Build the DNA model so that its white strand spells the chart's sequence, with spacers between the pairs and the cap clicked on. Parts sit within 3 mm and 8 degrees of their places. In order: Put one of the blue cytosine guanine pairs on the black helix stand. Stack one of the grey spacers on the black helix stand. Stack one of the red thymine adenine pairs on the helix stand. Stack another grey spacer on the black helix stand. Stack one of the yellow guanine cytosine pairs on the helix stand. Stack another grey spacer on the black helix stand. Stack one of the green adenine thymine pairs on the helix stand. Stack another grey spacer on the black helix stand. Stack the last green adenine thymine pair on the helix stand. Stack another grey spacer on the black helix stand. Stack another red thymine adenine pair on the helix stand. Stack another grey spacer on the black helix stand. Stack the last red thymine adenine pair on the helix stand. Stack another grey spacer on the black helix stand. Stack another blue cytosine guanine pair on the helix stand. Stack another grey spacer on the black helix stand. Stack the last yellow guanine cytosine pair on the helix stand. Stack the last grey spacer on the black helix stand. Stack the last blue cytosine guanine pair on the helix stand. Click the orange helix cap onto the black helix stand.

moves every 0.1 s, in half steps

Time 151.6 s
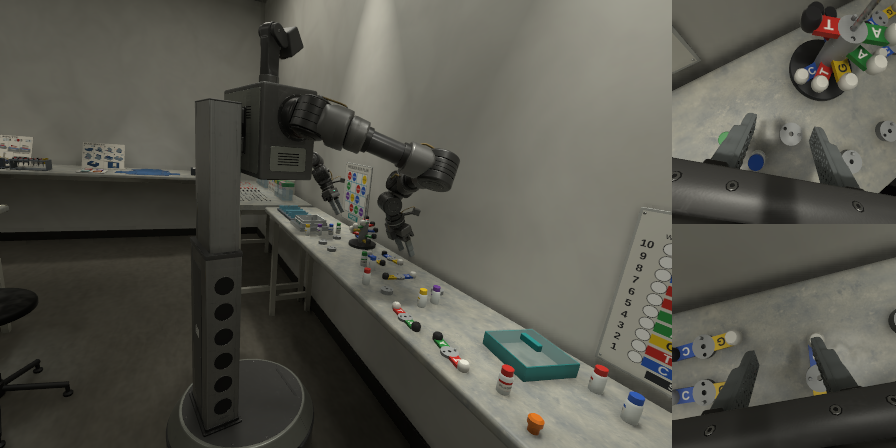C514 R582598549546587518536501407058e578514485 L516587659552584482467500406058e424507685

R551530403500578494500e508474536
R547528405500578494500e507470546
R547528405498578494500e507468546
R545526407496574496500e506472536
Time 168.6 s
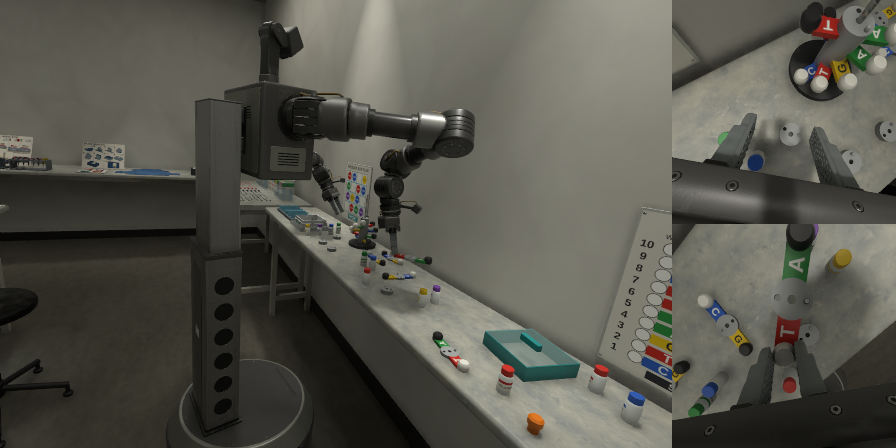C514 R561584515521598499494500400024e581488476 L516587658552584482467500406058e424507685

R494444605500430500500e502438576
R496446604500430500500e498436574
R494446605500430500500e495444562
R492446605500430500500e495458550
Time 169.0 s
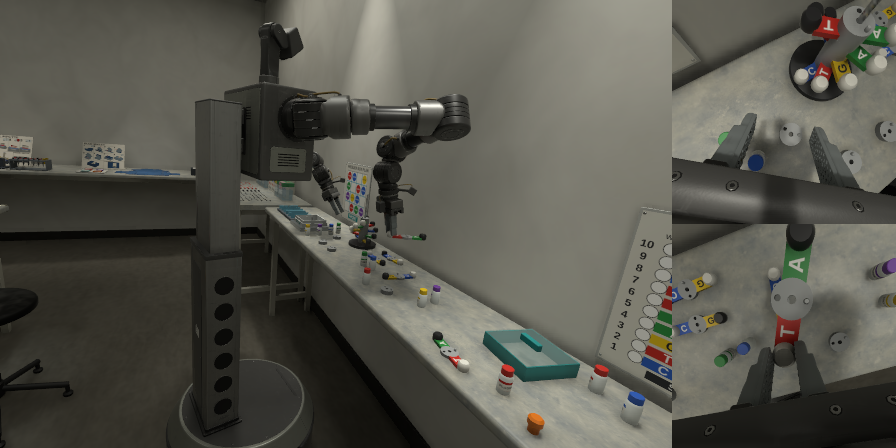C514 R560574535519598508539499408024e581477490 L516587659552584482467500406058e423507685

R490448605502430500500e493466546
R488450603502430500500e491468547
R488452603500430500500e491470547
R486454605500430500500e489474551
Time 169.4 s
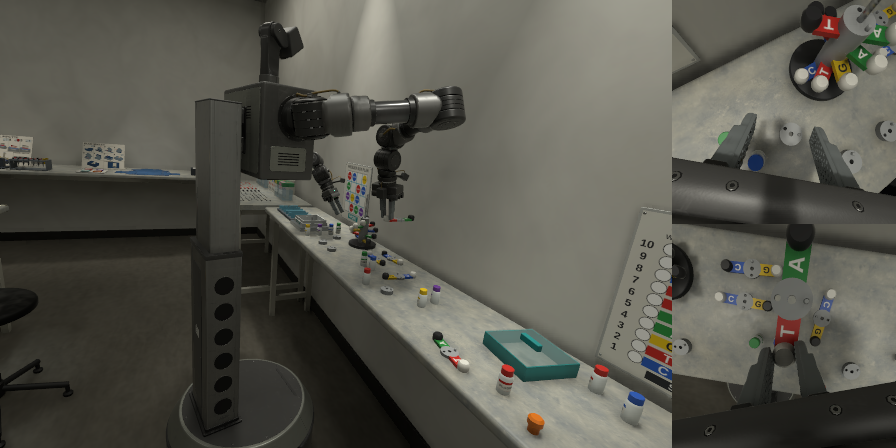C514 R558564555514598516576500435024e579470499 L516587658552584482467500406058e424507685

R484456603500430500500e485474555
R480458601502430500500e487484551
R479458599502430500500e485486553
R477462597500430500500e481490561
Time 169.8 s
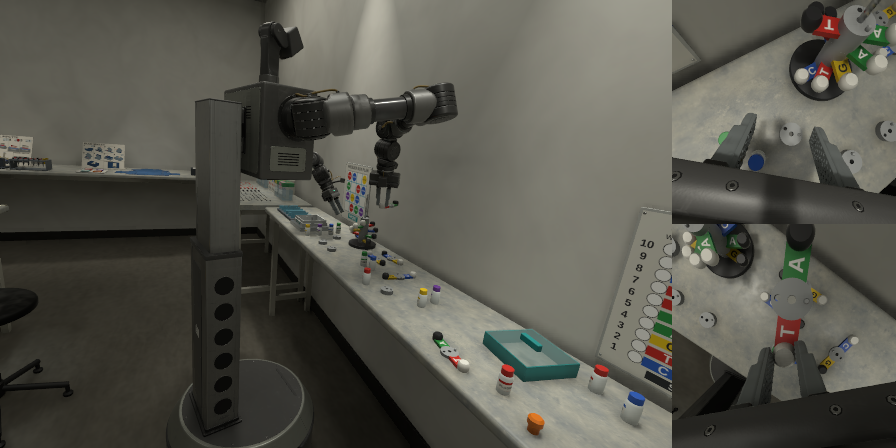C514 R554556574505598520597500476024e577467510 L516587659552584482467500406058e424507685

R477466597500430500500e476484567
R475470596500430500500
R475472594502430500500
R475476592502430500500
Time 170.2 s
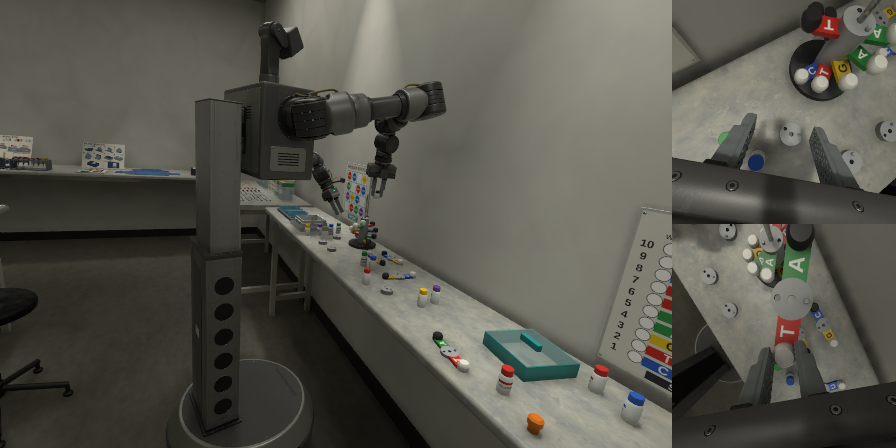C514 R550550593495598520597500522024e571464523 L516587659552584482467500406058e424507685

R475480592502432500500
R473488594500438498500
R473496594502446498500
R475506584502460500500
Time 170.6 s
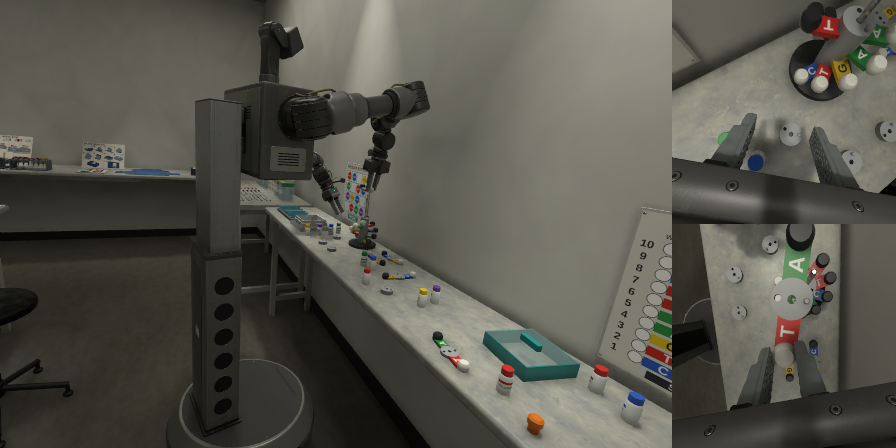C514 R545548610488598516580500560024e561462540 L516587658552584482467500406058e424507685

R482512567502476500500
R490514543
R495510524
R499504510500500500500
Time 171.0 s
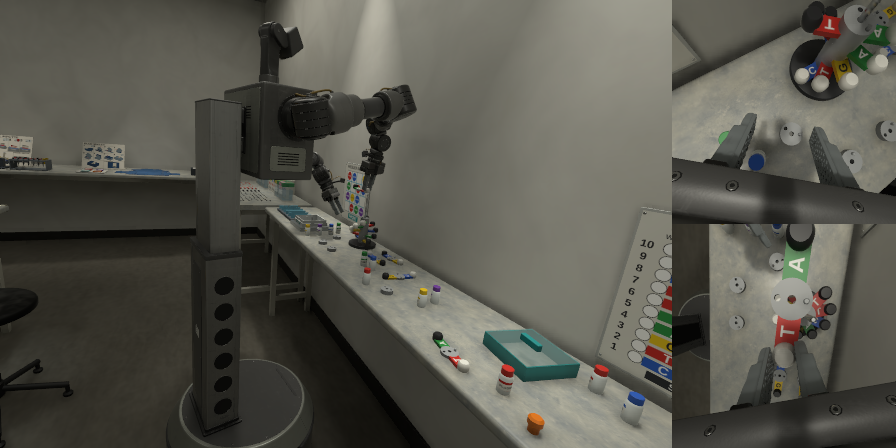C514 R542550621486598515573500568024e554464549 L516587659552584482467500406058e424507685

hold
R500500500
hold
hold
